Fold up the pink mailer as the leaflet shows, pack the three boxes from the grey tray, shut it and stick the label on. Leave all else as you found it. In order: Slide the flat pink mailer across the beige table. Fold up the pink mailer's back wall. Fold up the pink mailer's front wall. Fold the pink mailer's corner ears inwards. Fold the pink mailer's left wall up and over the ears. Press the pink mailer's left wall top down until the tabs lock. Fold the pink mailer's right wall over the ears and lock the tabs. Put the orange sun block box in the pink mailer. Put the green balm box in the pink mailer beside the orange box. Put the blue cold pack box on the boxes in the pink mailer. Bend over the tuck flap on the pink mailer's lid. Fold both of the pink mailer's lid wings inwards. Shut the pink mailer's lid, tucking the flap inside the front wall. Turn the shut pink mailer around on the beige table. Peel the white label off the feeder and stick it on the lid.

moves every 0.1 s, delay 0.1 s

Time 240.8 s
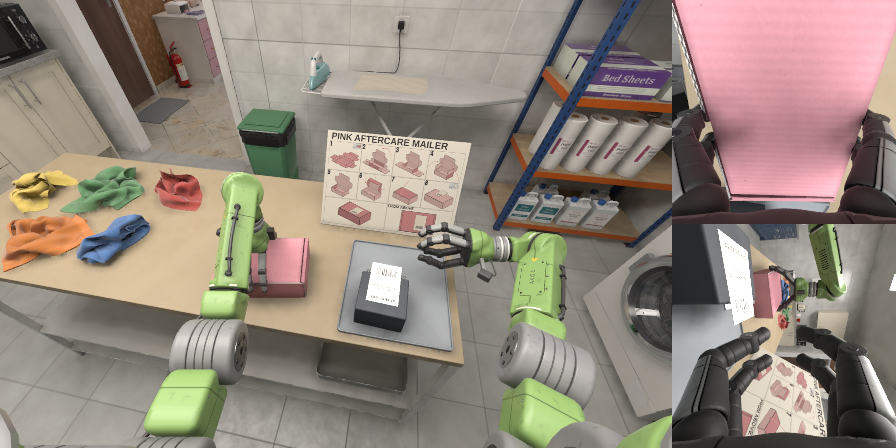C546 R554633361402514516486401502029t518478646i518522647m482522647r482478646e576610286 L451658367500600500493500600126t518583640i518416639m482416639r482584639e451615292 E500546

L500500499500468500500i500515507
L500500500500465500500
L500500500500464500500
L500500499500464500500
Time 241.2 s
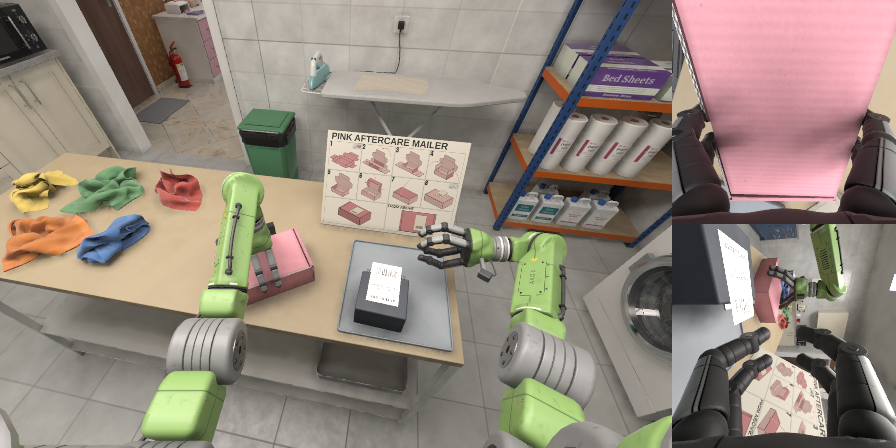C546 R554633361402514516486401502029t518478646i518522647m482522647r482478646e576610286 L451658368500600500449500586126t518583640i518415639m482416639r482584639e451613292 E500546

L500500499501464500500
L500500500501464500500
L500500500500465500500
L500500500500465500500
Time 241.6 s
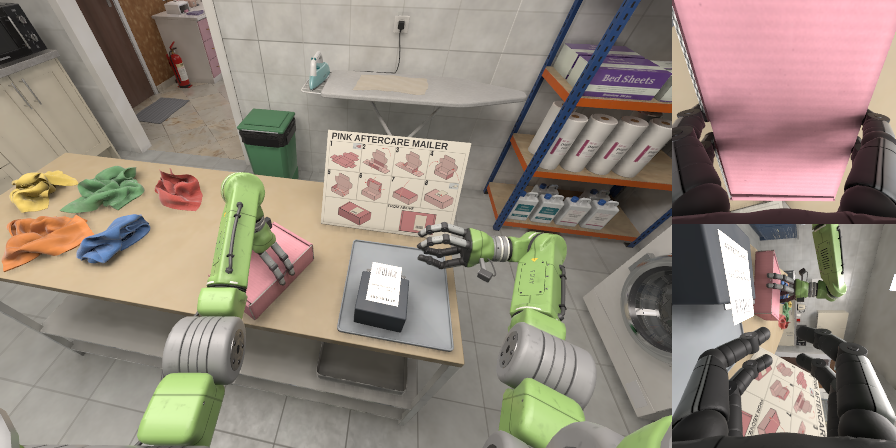C546 R554632361402514516486401502029t518478646i518522647m482522647r482478646e576610286 L451658368500600500416500554126t518583640i518415639m482416639r482584640e451611292 E500546

L500500500500464500500
L499500500500464500500
L499500500500464500500
L499500500500464500500t501488505i500514506
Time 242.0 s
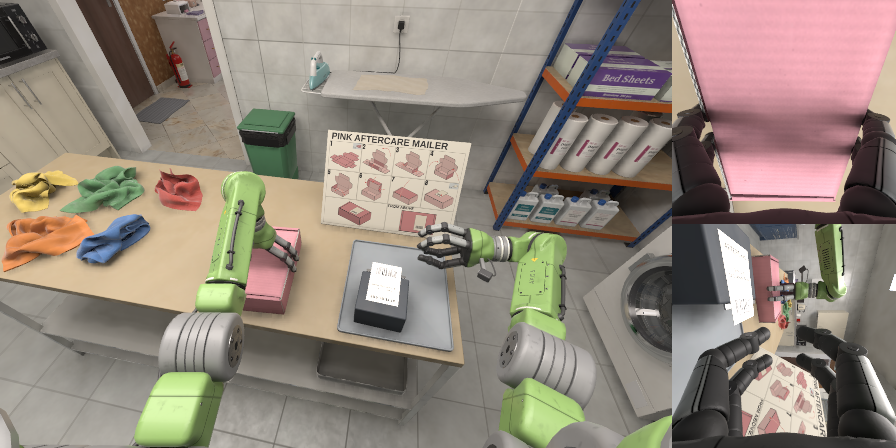C546 R554633361402514516486401502029t518478646i518522647m482522647r482478646e576610286 L451658368500600500400500504126t518583640i518415639m482416639r482584640e451607292 E500546

L499500499500464500500
L499500499500465500500
L499500500500465500500
L499500500500464500500
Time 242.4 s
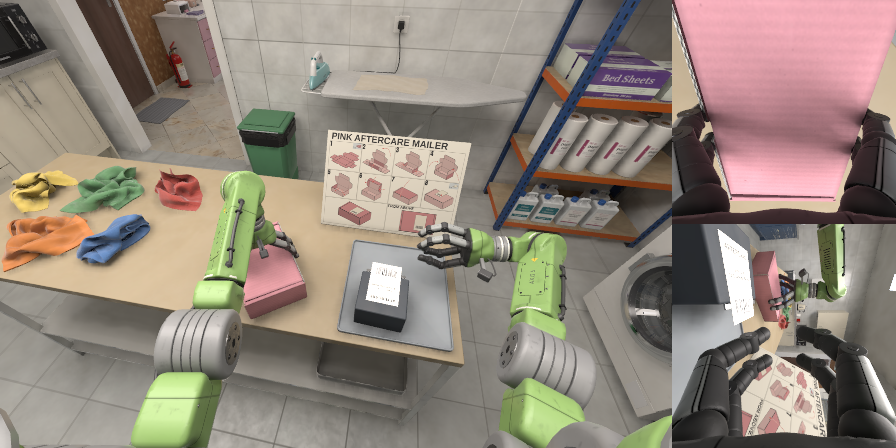C546 R554633361402514516486401502029t518478646i518522647m482522647r482478646e576610286 L451658368500600500412500453126t518583640i518415639m482416639r482584640e451604291 E500546

L499500500500464500500
L499500499500465500500
L499500499500467500500
L499500499500471500500
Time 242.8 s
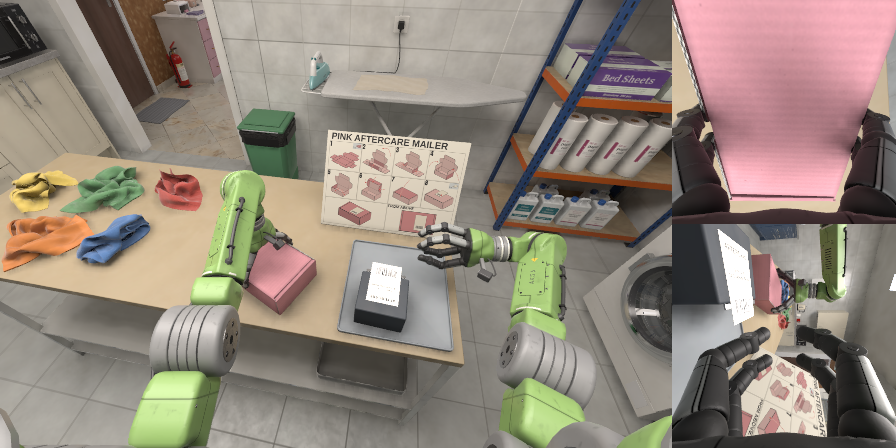C546 R554633361402514516486401502029t518478646i518522647m482522647r482478646e576610286 L451658369500600500453500412126t519583640i518415639m482416639r482584640e451601291 E500546

L499500499500477500500
L499500499500484500500
L499500499500491500500
hold
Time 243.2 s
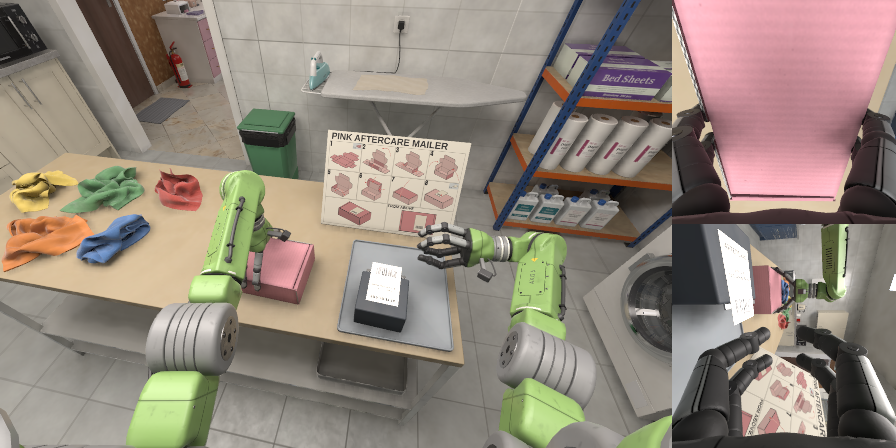C546 R554633361402514516486401502029t518478646i518522647m482522647r482478646e576610286 L451658369500600500481500402126t519583640i518415639m482416639r482584640e451599291 E500546

hold
R498516498 Lt500491504i500510504m500514506r500486506
R497533498 Lt500497502i500503502m500505503r500495503
R494538499 Lt500501500i500499500m500499500r500501500
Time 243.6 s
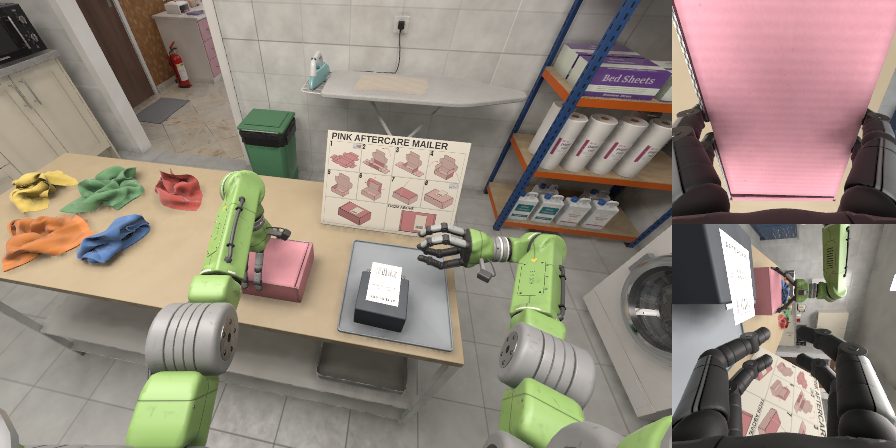C546 R554635361402514516486401502029t518478646i518522647m482522647r482478646e576611286 L451658369500600500482500402126t519583640i518415639m482415639r482584640e451599291 E500546

R490533500 Lt500501499i500499499m500499499r500501499
R484524500 Lt500502498i500499499m500499499r500501499
R479514501 Lt500502498i500498498m500499498r500502498
R477507502 Lt500507494i500494496m500494496r500506496
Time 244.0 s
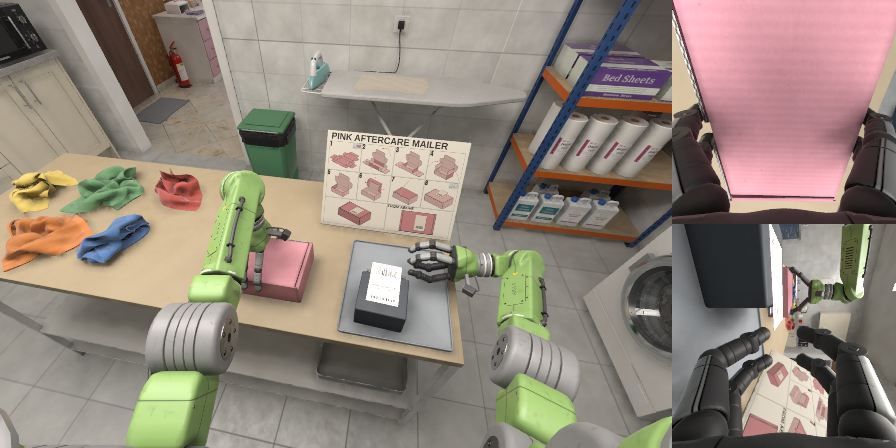C546 R550649361402513516487401502029t518478646i518522647m482522647r482478646e575616287 L451658368500600500482500402126t518585639i518412637m482413638r482587638e451599291 E500546

R477503502 L499498499t500511492i500490494m500489494r500511493
R477502503 L500489499e500498503
R479502502e494503499 L500479499t500506496e500497503
R487501501 L499474499i500497498e500494504
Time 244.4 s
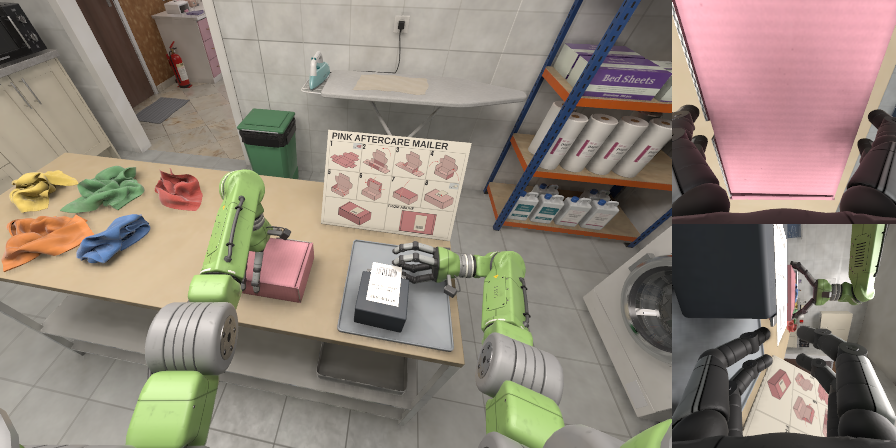C546 R540651363402514516486401502029t518478646i518522647m482522647r482478646e570619286 L451656368500600500482500402126t518595631i518404633m482403632r482595633e451599291 E500546

L499473499e500491504
L500474499
L500476499
L500485499
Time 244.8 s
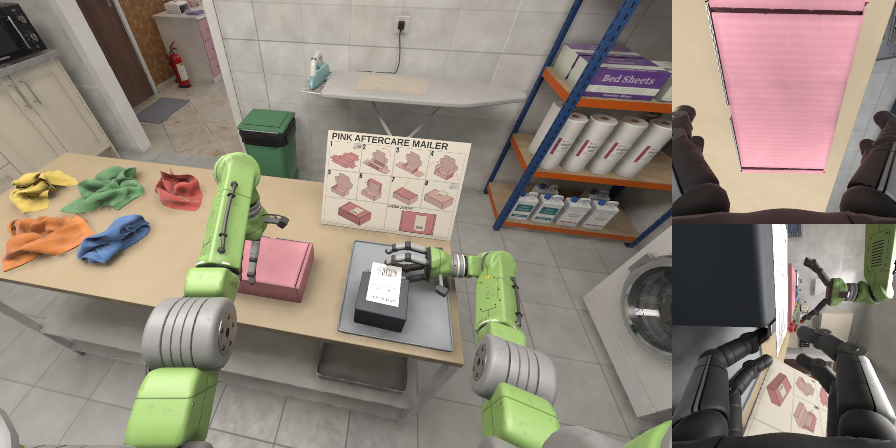C546 R537652363402514516486401502029t518478646i518522647m482522647r482478646e569620286 L451646369500600500482500402126t518598630i518403632m482401631r482596632e451596292 E500546

hold
hold
hold
hold
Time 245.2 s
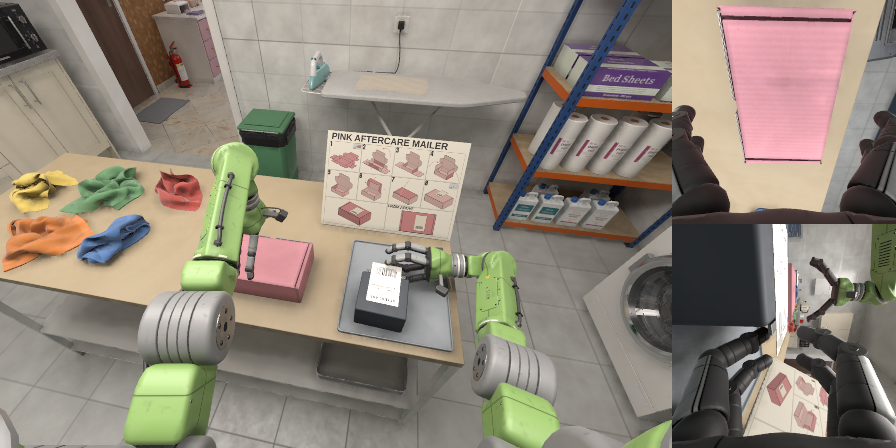C546 R537652363402514516486401502029t518478646i518522647m482522647r482478646e569620285 L451642369500600500482500402126t518598630i518403632m482401631r482596632e451593292 E500546

hold
L499499498
R500498498
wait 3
Rt500504500i500495500m500495500r500504500 L495497497499493496500t500494505i500506503m500505502r500494503e495500501
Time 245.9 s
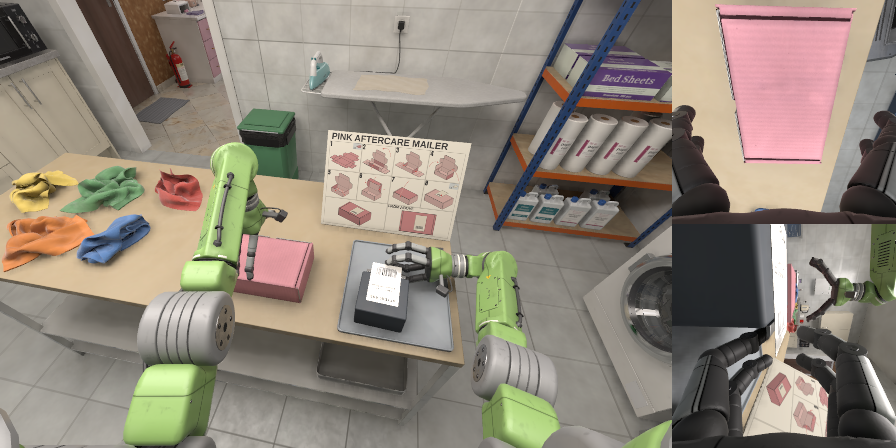C546 R537652363402514516486401502029t518478646i518522647m482522647r482478646e569620285 L451642368500600500482500402126t518598630i518403632m482401631r482596632e451593292 E500546

L490495496499487491500e489499501
R499499499i500495500m500495500r500505500 L487494496498484489500t500495504i500506503m500505502r500495503e486499501
Rt500504500i500495500m500495500r500505500 L487494495498484489500t500495504i500506504m500506504r500495504e486499501
Ri500495500m500495500r500505500 L488493495498484490500i500505504m500505504e487499500
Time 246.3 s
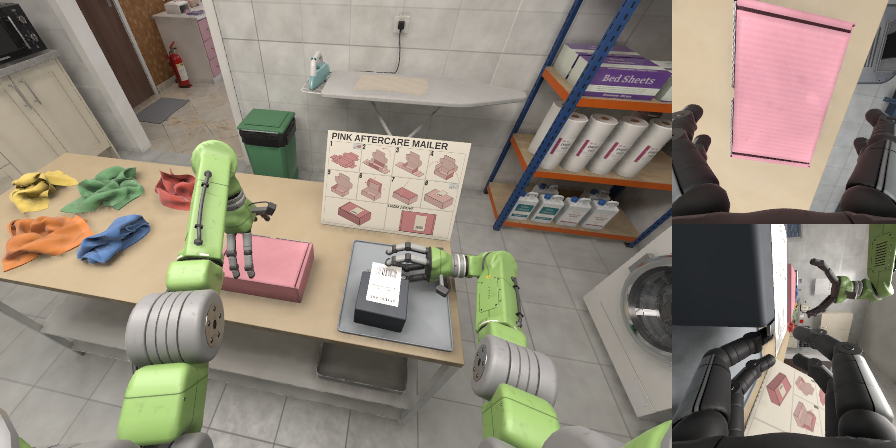C546 R537652363402514516486401502018t518482646i518517647m482517647r482483646e569620285 L447640367514599499503498400126t518591635i518410636m482409635r482590636e446593292 E500546

Rt500504501i500495500m500495500r500505500 L488493495498484490500t500496504r500496504e487499498
Rt500504501i500495500m500495500r500505500 L489494495498484489500t500496503i500504503m500504503r500495503e487500498
Rt500504500i500495500m500495500r500505500 L489494495498485489500t500495504i500504503m500505504r500494504e487501497
Rt500506500i500495500m500495500r500505500 L488494495498485489500t500494504i500504503m500505503r500493504e487501497
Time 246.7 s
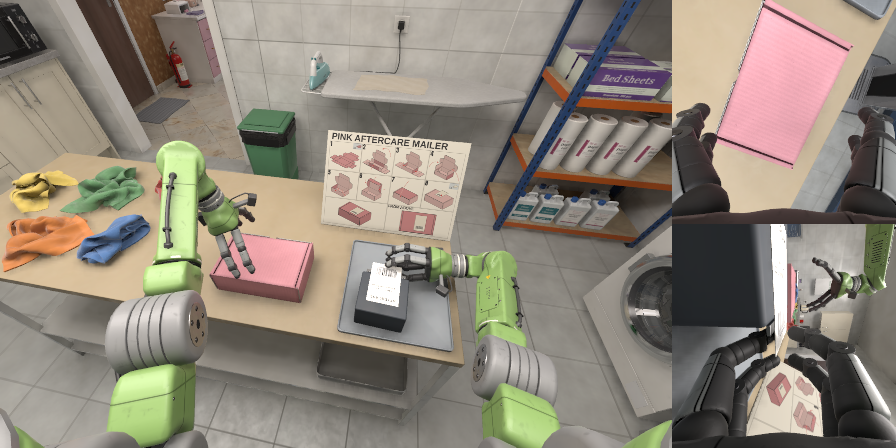C546 R537652363402514516486401502007t518487647i518511647m482511647r482489647e569620285 L442637365529596501526493404126t518586640i518415640m482414639r482584640e441593291 E500546

Rt500505500i500495500m500495500r500505500 L488494495498484489500t500495503i500504503m500505503e488502496
R500494502t500505500i500495500m500495500r500505500 L489494494498484489500t500495503i500505503m500506503r500495503e489503495
R501489506t500501500i500498500m500499500r500501500 L489494494498485490500t500496502i500505503m500504503r500496503e489502494
R503483510t500507496i500490495m500490495r500510495 L488494495498485490500t500497502i500505503m500504503r500496503e490504494
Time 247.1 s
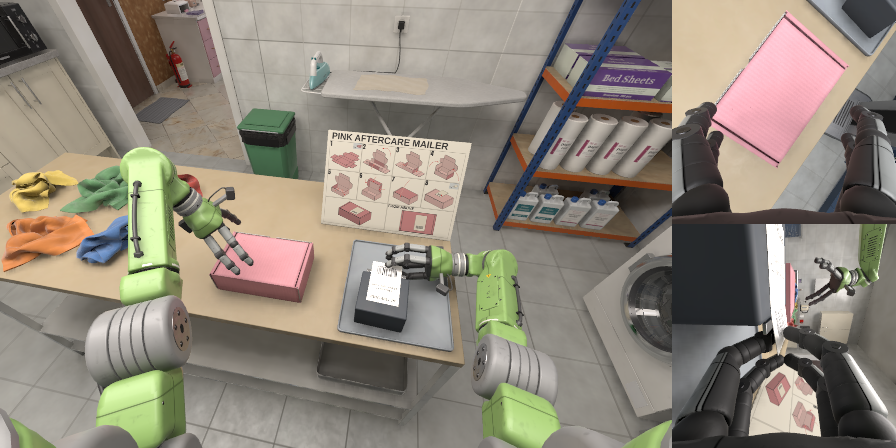C546 R537651364402514516486401502000t518492647i518507647m482507647r482493647e569619286 L439635364542591506544486411126t518580643i518419643m482420643r482579644e437594289 E500546

R503479511t500514493i500481490m500481490r500518490 L489494495498484489500t500497502i500505503m500504503r500495503e490505493
R503474512t500514493i500480489m500480489r500520489 L489495495498484489500t500497502i500505503m500506503r500493502e491505491
R503471510t500513493i500481489m500479488r500521489 L490495495498485490500t500496502i500505502m500507502r500493501e493505492
R503467508t500515492i500479487m500477486r500523487 L494497496499491494500t500496501i500506501m500507501
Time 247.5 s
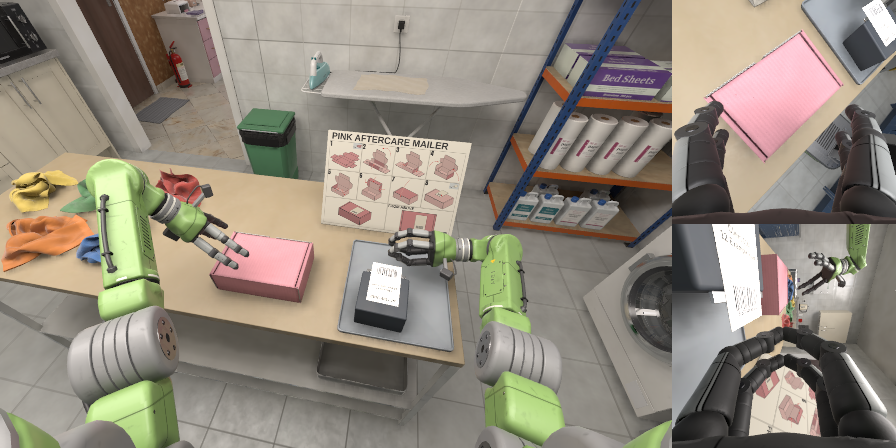C546 R538641369402514516486401502000t518495645i518503645m482505646r482494646e570615289 L434633362553584515560475424126t518576646i518425646m482425646r482572647e433595285 E500546

R502467505m500477487 L498498497t500496500i500505500m500505500r500497499
R501479502t500515492 Lt500497500i500504500m500504500r500497500
R500492500i500478487 Lt500496500i500504500m500505500r500496500
Lt500496500i500504500m500505500r500496500
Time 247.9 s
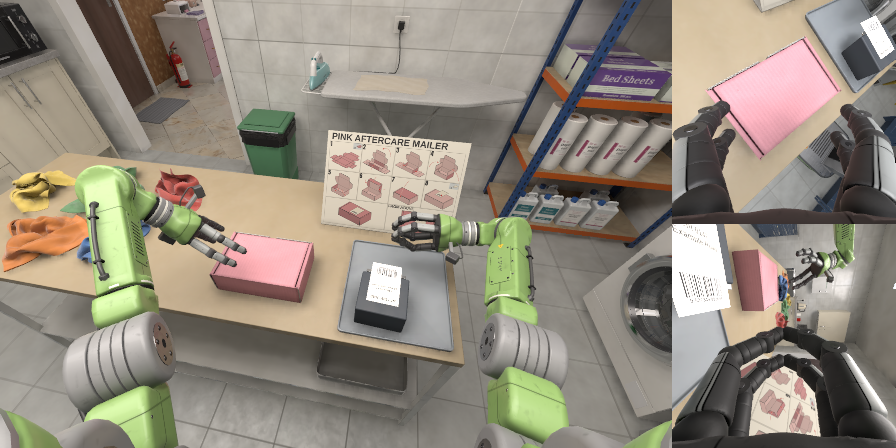C546 R539631372402514516486401502000t518494646i518504646m482505646r482494646e571611291 L433632362555582517563473427122t518570647i518432647m482433647r482566647e432596283 E500546

Rt500509496i500486493m500486493r500514493 Lt500496500i500504500m500504500r500496500
Rt500501499i500497498m500497498r500503498 L500499499t500496500i500504500m500504500r500496500
Rt500500499i500498499m500498499r500502499 Lt500496500i500504500m500504500r500496500
Ri500498499 Lt500496500i500504500m500504500r500496500
Lt500496500i500504500m500504500r500496500
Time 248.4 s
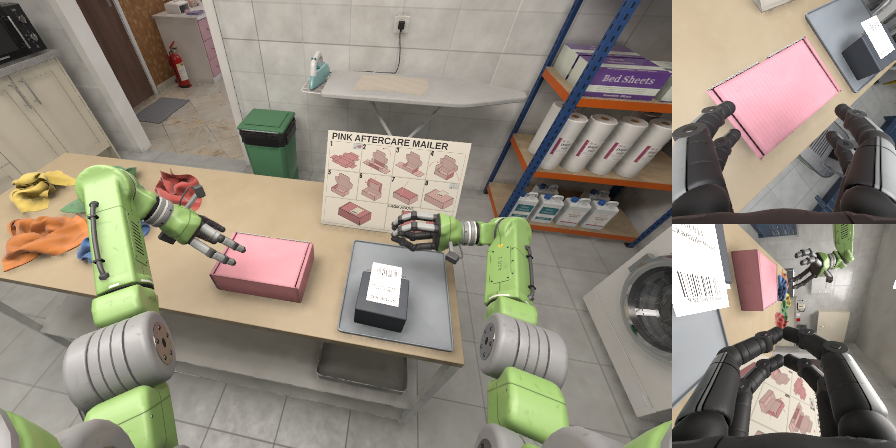C546 R539631372402514516486401502000t518492646i518505646m482506646r482493646e571611291 L433632362555582517563473427108t518563647i518439647m482440647r482560647e432596283 E500546

Rr500503499 Lt500496500i500504500m500504500r500496500
Lt500497500i500504500m500504500r500496500
Lt500497500i500504500m500504500r500496500
Lt500497500i500504500m500504500r500496500
Lt500496500i500504500m500505500r500496500
Lt500496500i500504500m500505500r500496500
Lt500496500i500504500m500505500r500496500
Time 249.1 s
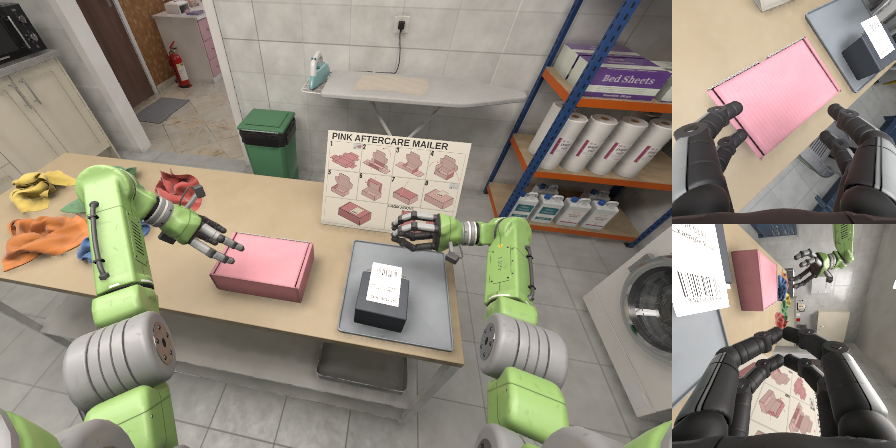C546 R539631372402514516486401502000t518492646i518505646m482506646r482493646e571611291 L433632362555582517563473427094t518556647i518446647m482447647r482553647e432596283 E500546

Lt500496500i500504500m500505500r500496500
Lt500496500i500504500m500505500r500496500
Lt500496500i500504500m500505500r500496500
Lt500496500i500504500m500505500r500496500
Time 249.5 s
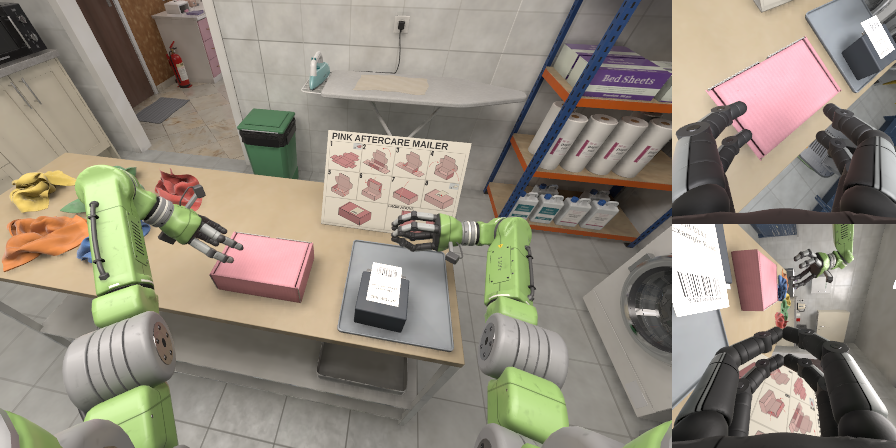C546 R539631372402514516486401502000t518492646i518505646m482506646r482493646e571611291 L433632362555582517563473427084t518551647i518451647m482453647r482548647e432596283 E500546

Lt500496500i500504500m500505500r500495500
Lt500497500i500505500m500505500r500495500
Lt500497500i500505500m500505500r500495500
Lt500496500i500505500m500505500r500495500
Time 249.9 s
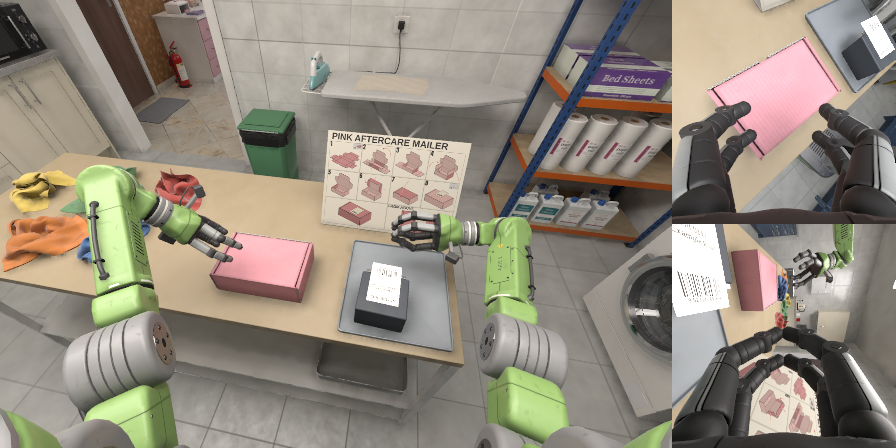C546 R539631372402514516486401502000t518492646i518505646m482506646r482493646e571611291 L433632362555582517563473427075t518546647i518456647m482459647r482543647e432596283 E500546

Lt500496500i500505500m500505500r500495500
Ri500497498 Lt500495500i500505500m500505500r500495500
Rt500503499i500497498 Lt500495500i500505500m500505500r500495500
Ri500497499 Lt500495500i500505500m500505500r500495500
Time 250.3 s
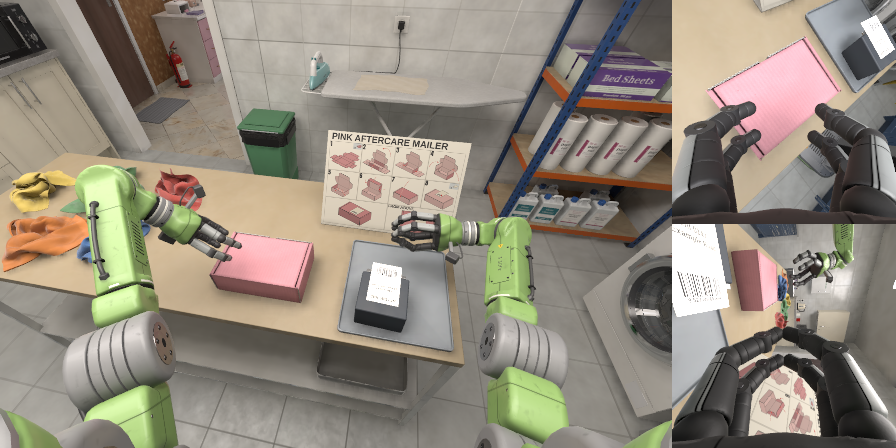C546 R539631372402514516486401502000t518492646i518505646m482506646r482493646e571611291 L433632362555582517563473427064t518541647i518461647m482465647r482537647e432596283 E500546

Lt500495500i500505500m500505500r500495500
Lt500495500i500505500m500505500r500495500
Lt500495500i500505500m500505500r500495500
Lt500495500i500505500m500505500r500494500
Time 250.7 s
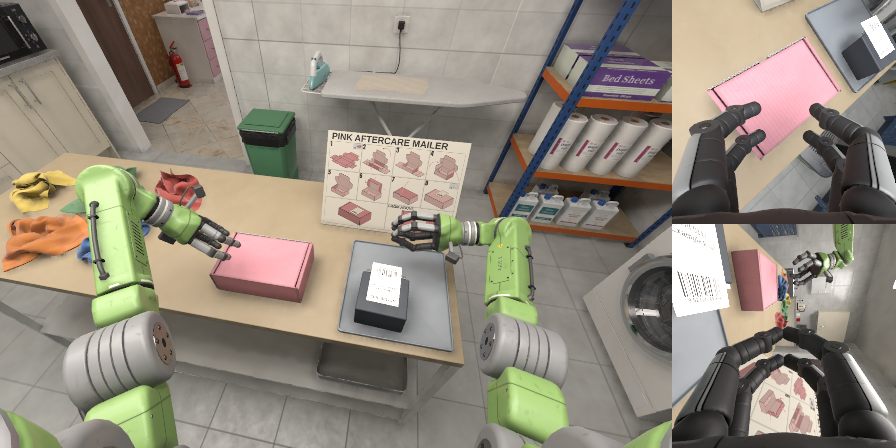C546 R539631372402514516486401502000t518493646i518506646m482506646r482493646e571611291 L433632362555582517563473427050t518534647i518468647m482471647r482531647e432596283 E500546

Lt500495500i500506500m500505500r500494500
Lt500494500i500506500m500505500r500494500
Lt500494500i500506500m500505500r500494500
Lt500494500i500506500m500505500r500494500
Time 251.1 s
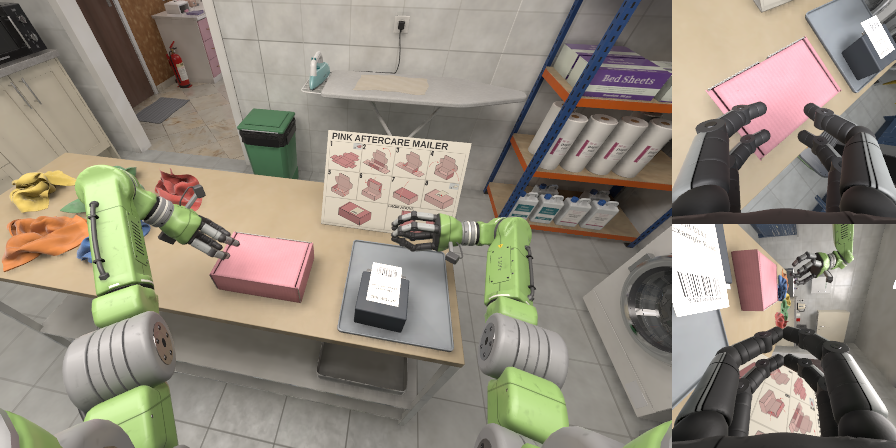C546 R539631372402514516486401502000t518493646i518506646m482506646r482493646e571611291 L433632362555582517563473427037t518527647i518474647m482477647r482524647e432596283 E500546

Lt500494500i500506500m500505500r500494500
Lt500494500i500506500m500505500r500494500
Lt500494500i500506500m500505500r500494500
Lt500494500i500506500m500505500r500494500
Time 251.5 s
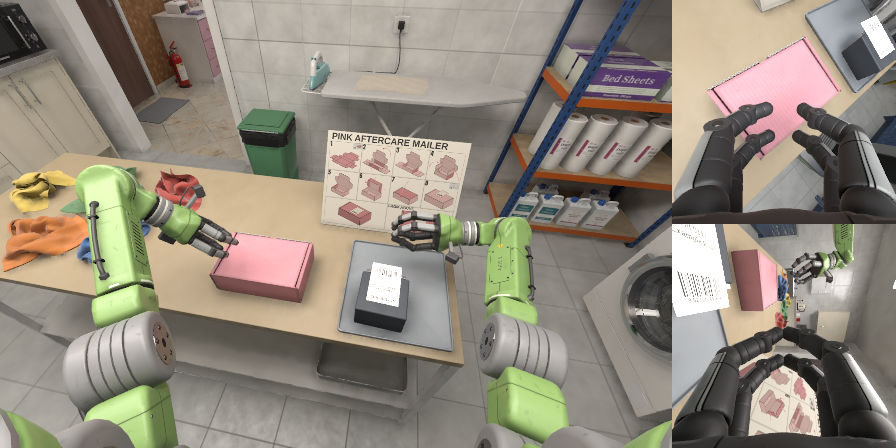C546 R539631372402514516486401502000t518493646i518506646m482506646r482493646e571611291 L433632362555582517563473427024t518520647i518481647m482482647r482518647e432596283 E500546

Lt500494500i500506500m500505500r500494500
Lt500494500i500506500m500506500r500494500
Lt500494500i500506500m500506500r500494500
Lt500494500i500506500m500506500r500494500
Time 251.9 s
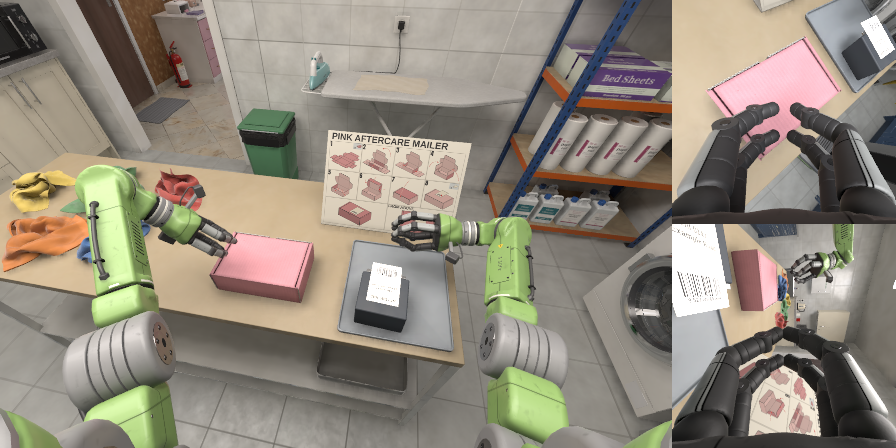C546 R539631372402514516486401502000t518493646i518506646m482506646r482493646e571611291 L433632362555582517563473427009t518513647i518488647m482488647r482511647e432596283 E500546

R500500499 Lt500494500i500506500m500506500
R500506499t500499500i500500499m500500499r500500499 Lt500498499i500503499m500503499r500497499
R500514498t500493500i500507500m500508500r500493500 Lt500493497i500510495m500511495r500488495
R500518498t500488501i500514501m500514501r500487501 Lt500487494i500519490m500519490r500480490
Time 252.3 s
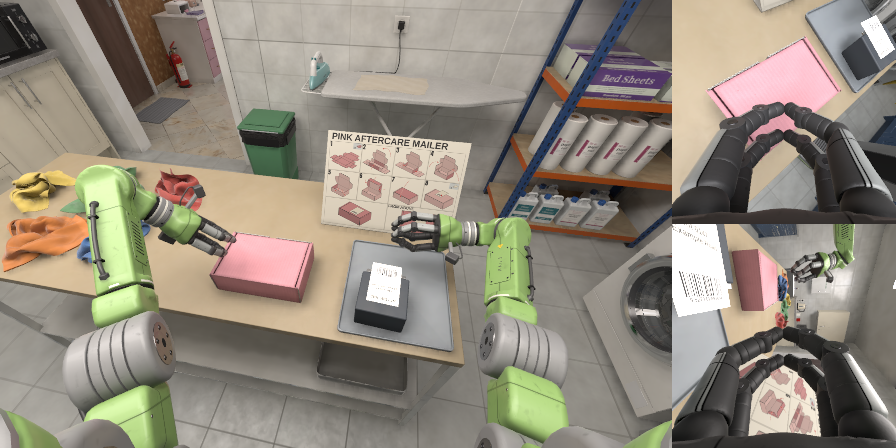C546 R539632372402514516486401502000t518492646i518506646m482506646r482493646e571611291 L433632362555582517563473427000t518507647i518493647m482493647r482507648e432596283 E500546

R500519498t500489501i500514501m500514501r500487501 Lt500484492i500522488m500523487r500476487
R500519498i500509501 Lt500492497i500513495m500514494r500487494
R500519498m500504500r500497500 Lt500498499i500505499m500506498r500495498
R500518498i500501500m500501500 Li500504498m500505497r500495497
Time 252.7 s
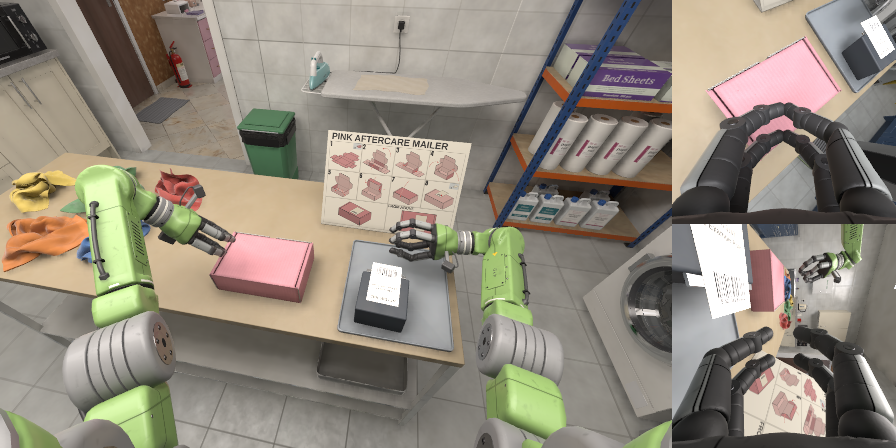C546 R539640371402514516486401502023t518480647i518519647m482520647r482480647e571614291 L433632362555582517563473427000t518505646i518494646m482494647r482505647e432596283 E500546

R499518498 Lt500498498m500505497r500495497
R499517495m500499500r500501500 Lr500495497
R498515492
R498512489
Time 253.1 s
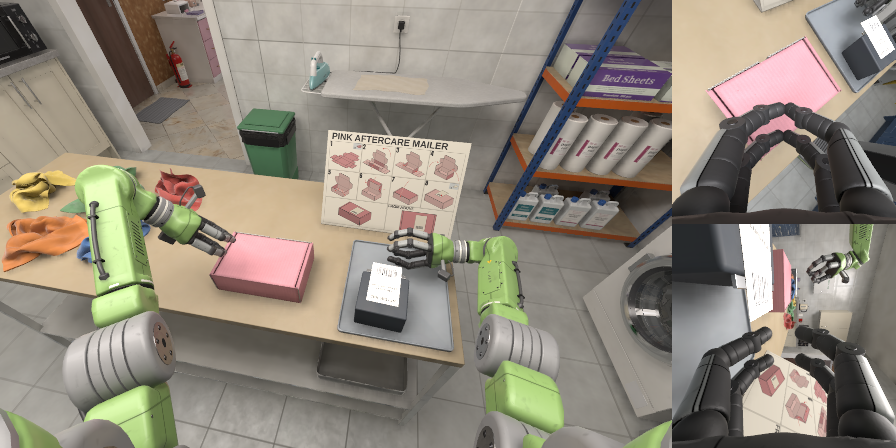C546 R539648370402514516487401502025t518480647i518520647m482521647r482479647e571616292 L433632362555582517563473427000t518507646i518494646m482493646r482506647e432596283 E500546

R497507487 Lm500505498
R497503484
R496501483 Lr500495498
R497499488 Lt500498499
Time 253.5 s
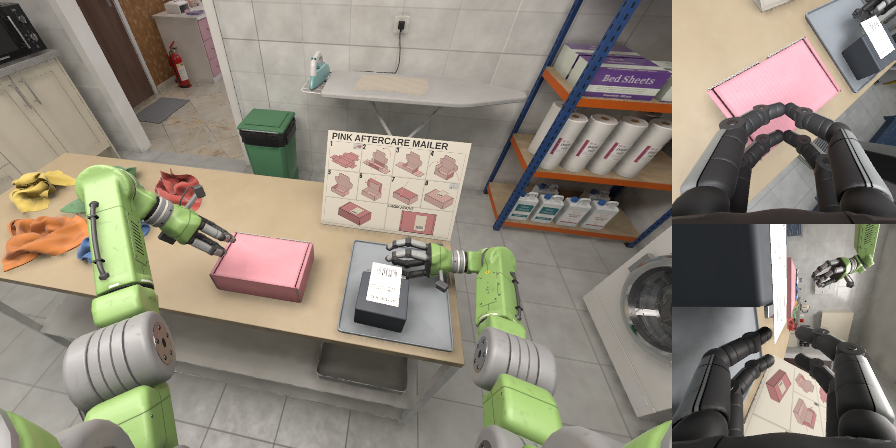C546 R537652365402514517486401502025t518480647i518520647m482520647r482480647e570619287 L433632362555582517563473427000t518507646i518494646m482493646r482506647e432596283 E500546

R499499495 Li500504498m500504498r500496498
hold
hold
hold
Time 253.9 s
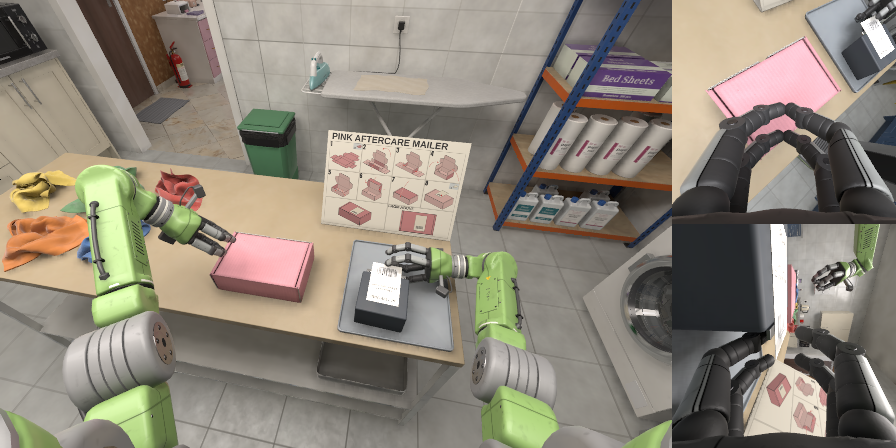C546 R537652363402514517486401502025t518480647i518520647m482520647r482480647e569620285 L433632362555582517563473427000t518507646i518494646m482493646r482506646e432596283 E500546

hold
Rt500505500i500495500m500495500r500504500
Rr500505500 Li500503499
Rt500506500i500495500m500495500r500505500
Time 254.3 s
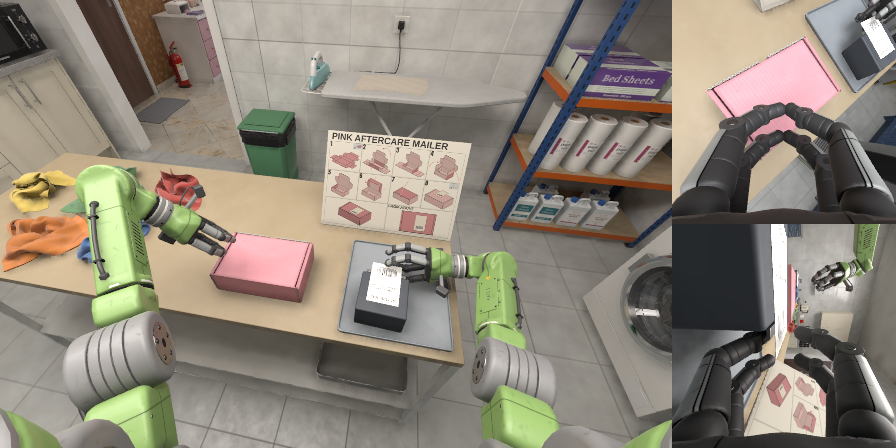C546 R537652363402514516486401502020t518482647i518518647m482518647r482482647e569620285 L433632362555582517563473427000t518507646i518494646m482493646r482506646e432596283 E500546

Rt500505500i500495500m500495500r500505500
Rt500505500i500495500m500495500r500505500
Rt500505500i500495500m500495500r500505500 Lr500496498
Rt500505500i500495500m500495500r500505500
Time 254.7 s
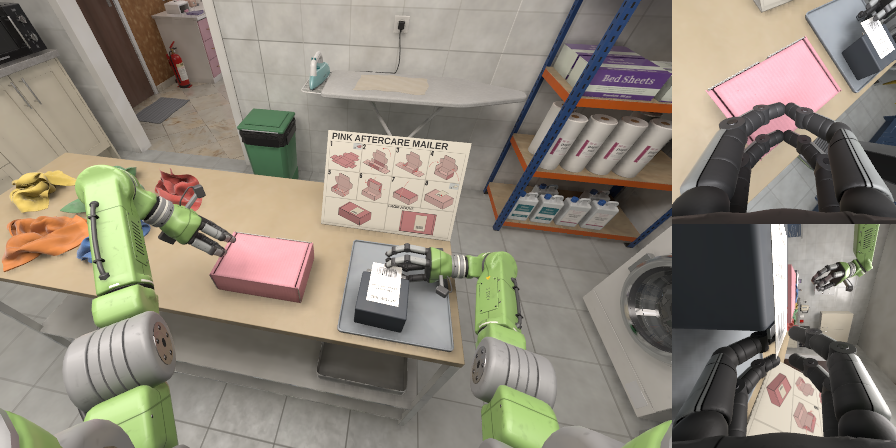C546 R537652363402514516486401502007t518489647i518512647m482512647r482488647e569620285 L433632362555582517563473427000t518507646i518494646m482493646r482506646e432596283 E500546

Rt500505500i500495500m500495500r500505500
Rt500505500i500495500m500494500r500505500 Lm500503498
Rt500503498i500496498m500496498r500504498
Rt500512494i500483491m500483491r500516491
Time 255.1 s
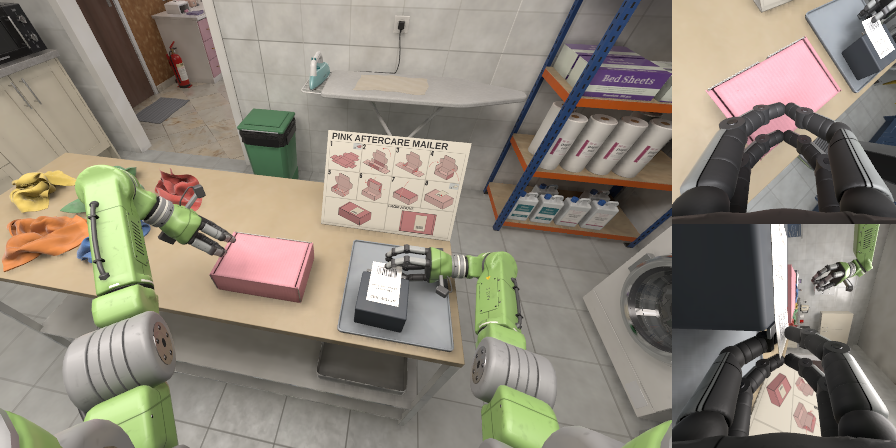C546 R537652363402514516486401502000t518494647i518508647m482507647r482493647e569620285 L433632362555582517563473427000t518507646i518494646m482493646r482506646e432596283 E500546

Rt500520488i500471482m500472482r500528482
Rt500523486i500467479m500468479r500532479
Ri500468479m500469479r500531480
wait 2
R501495501
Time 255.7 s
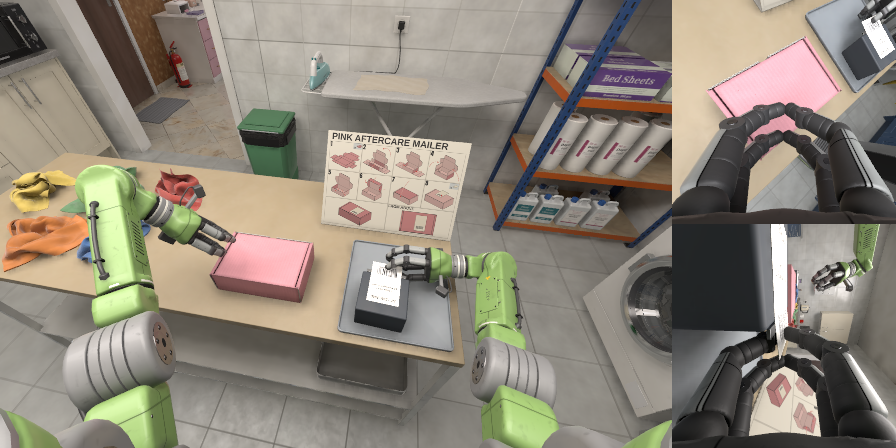C546 R537652363402514516486401502000t518495646i518506646m482505645r482495645e569620285 L433632362555582517563473427000t518507646i518494646m482493646r482506646e432596283 E500546

R502491503
R502487505
R502485507
R502482508
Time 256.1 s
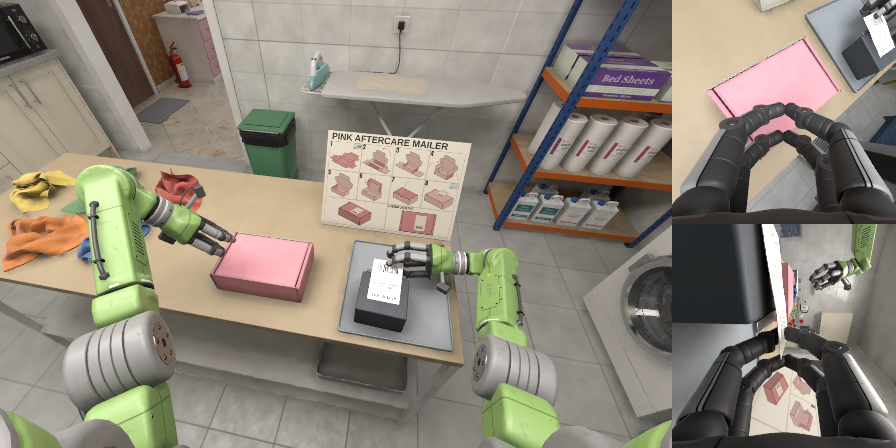C546 R537649364402514516486401502000t518496646i518506646m482505645r482495645e569619286 L433632362555582517563473427000t518507646i518494646m482493646r482506646e432596283 E500546

R502480508
R502478507
R502475507
R502472506
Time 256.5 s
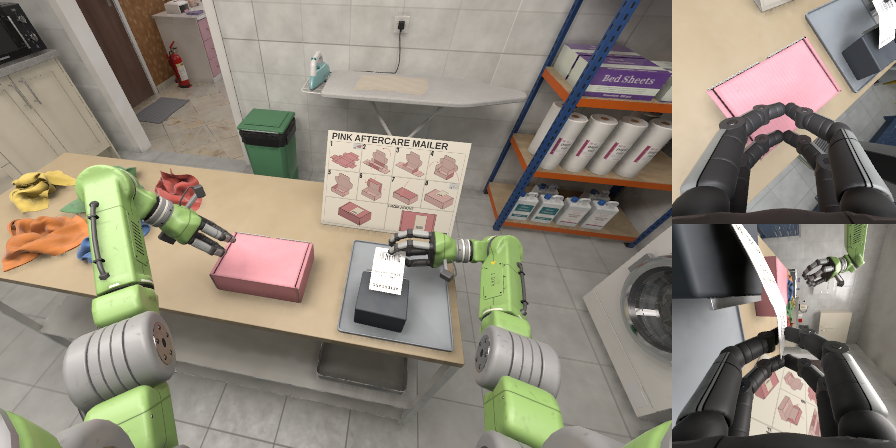C546 R538640368402514516486401502000t518496646i518506646m482505645r482495645e570615289 L433632362555582517563473427000t518507646i518494646m482493646r482506646e432596283 E500546

R502472505 Lr500497499
R501481502
hold
R500499499 Li500504498r500497498
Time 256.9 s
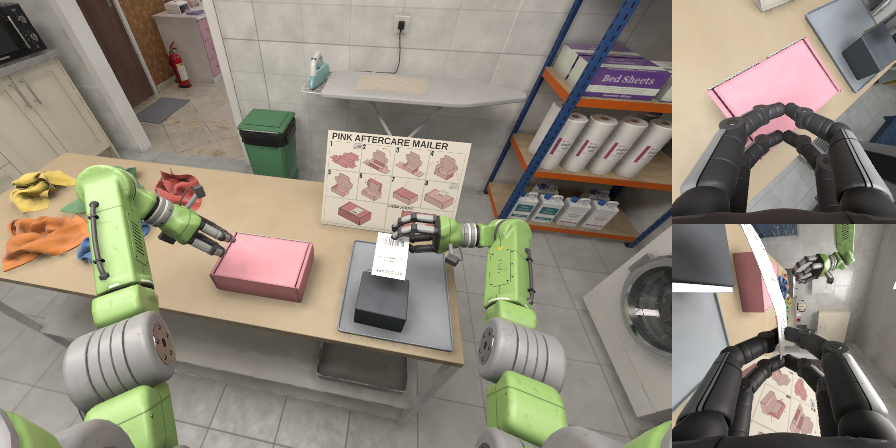C546 R539631371402514516486401502000t518496646i518506646m482505645r482495645e570612289 L433632362555582517563473427000t518507646i518494646m482493646r482506646e432596283 E500546

hold
hold
hold
R481498500502499500500
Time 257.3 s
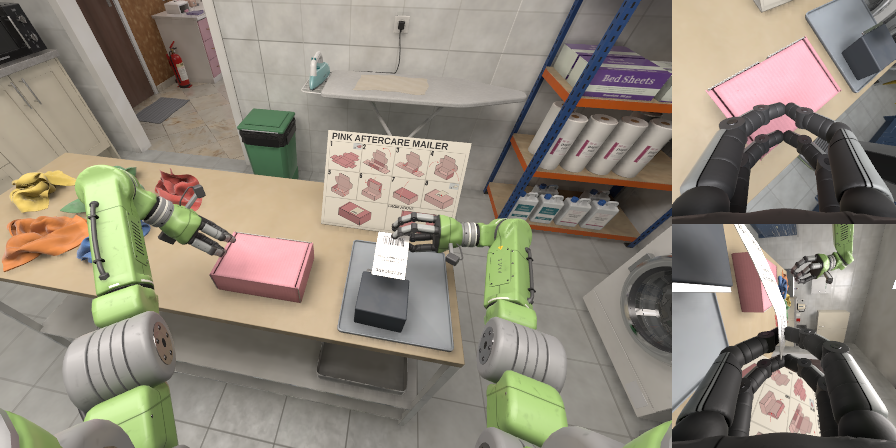C546 R539631371402514516486401502000t518496646i518506646m482505645r482495645e570612289 L433632362555582517563473427000t518507646i518494646m482493646r482506646e432596283 E500546

R461497502504499499500
R452497502504499499500
R453496502504499499500
R454496502504499499500
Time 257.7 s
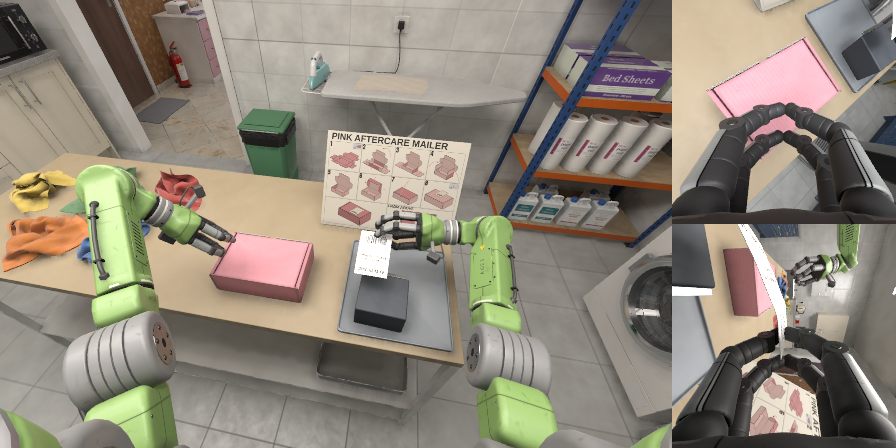C546 R523630372402514515485401498000t518496646i518506646m482505645r482495645e562615288 L433632362555582517563473427000t518507646i518494646m482493646r482506646e432596283 E500546

R454496502504500500500e482503498
R454497502504500500500e482502498
R454497502505500499500e483502500
R454496502505499499500e483501502 Li500503499
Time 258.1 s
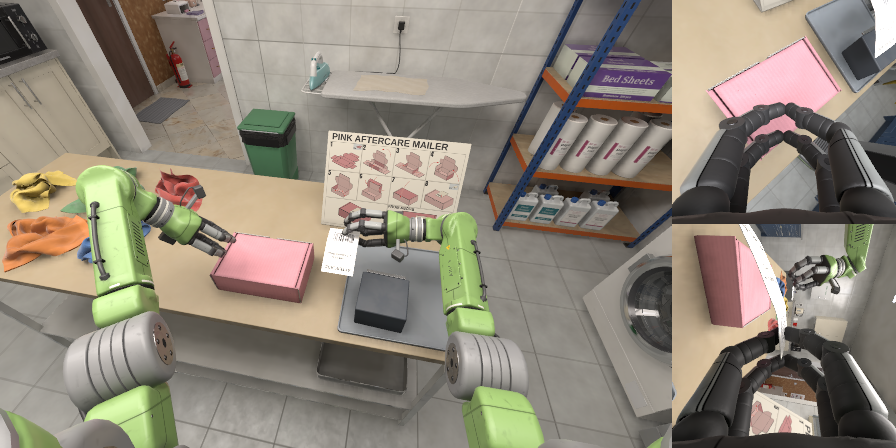C546 R503629373402514515484402492000t518496646i518506646m482505645r482495645e555617287 L433633362555582517563473427000t518507646i518494646m482493646r482506646e432597283 E500546

R454495502504499499500
R454496502504500499500
R454496502504500499500
R454497502504500500500
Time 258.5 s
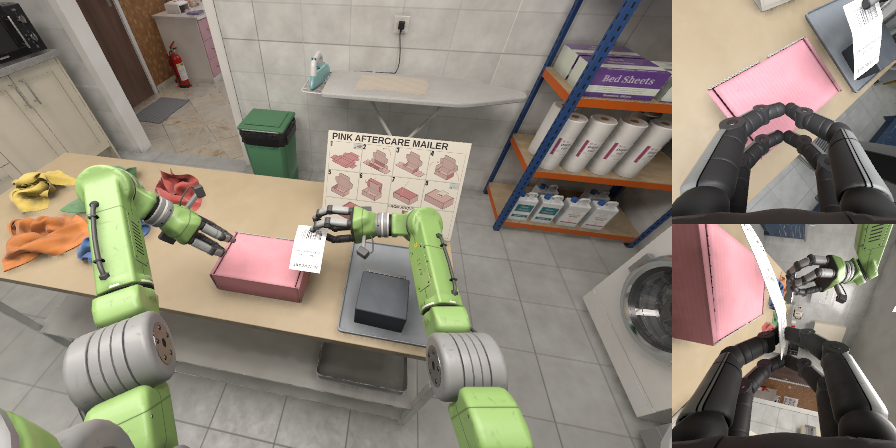C546 R486628374402515515483402486000t518496646i518506646m482505645r482495645e550616288 L433632362555582517563473427000t518507646i518494646m482493646r482506646e432596283 E500546

R455496503504499500500
R456498503504500499500
R457500503504500499500
R460505503
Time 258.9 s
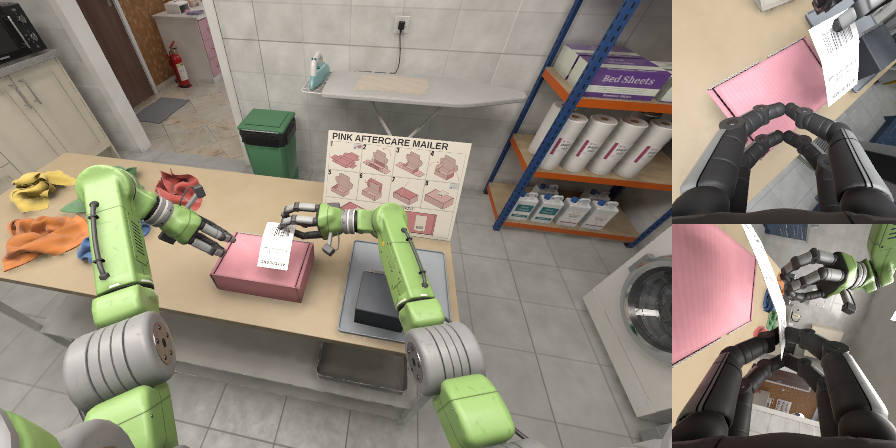C546 R466627376402515514482404480000t518496646i518506646m482505645r482495645e542616291 L433632362555582517563473427000t518507646i518494646m482493646r482506646e432596283 E500546

R466510504
R475515505501500500500
R484518506
R493518506
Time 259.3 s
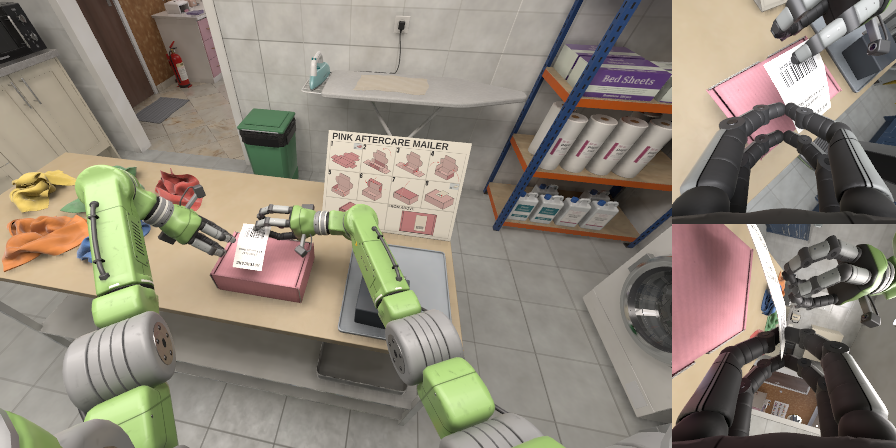C546 R451631378402515514482404478000t518496646i518506646m482505645r482495645e535615295 L433632362555582517563473427000t518507646i518494646m482493646r482506646e432596283 E500546

R499517506
R502517505
R503515505
R502509503
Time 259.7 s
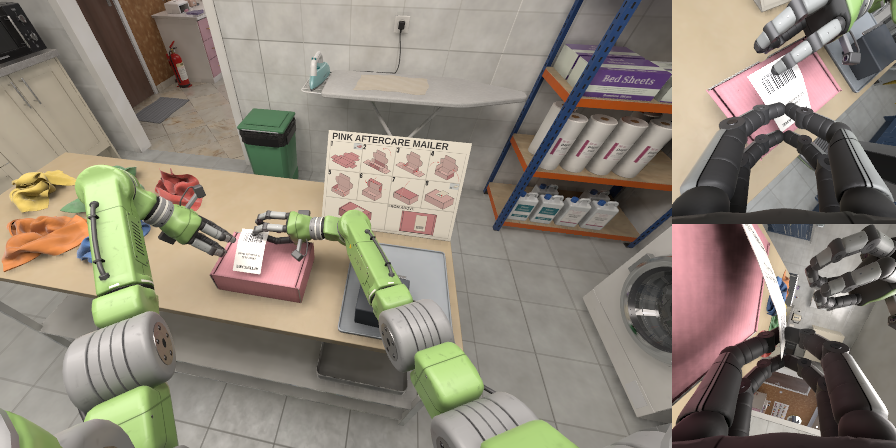C546 R449639381402515514482404478000t518496646i518506646m482505645r482495645e533614299 L433632362555582517563473427000t518507646i518494646m482493646r482506646e432596283 E500546

hold
R501500499500501499500
hold
hold
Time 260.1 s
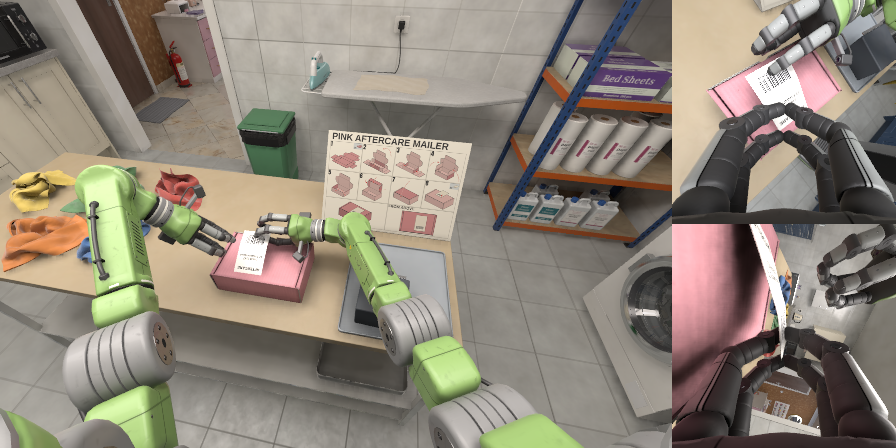C546 R450642382402516515481404478000t518496646i518506646m482505645r482495645e533614300 L433632362555582517563473427000t518507646i518494646m482493646r482506646e432596283 E500546

hold
hold
R502499499
Lr500496499
R502498499
